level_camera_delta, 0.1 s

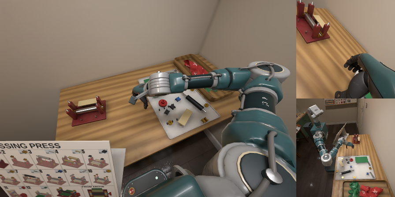R -41 460 336, -2 100 -1, -62 0 78, 67, tips 15 6 124, 21 88 126, 4 88 126, -13 88 122, -28 90 109. Base. Head -23 52. Camera 1389, 0 79 61, 100 0 0

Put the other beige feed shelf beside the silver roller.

R562507490500492499501t500500500i500500500m500500500l500500500 B500500500
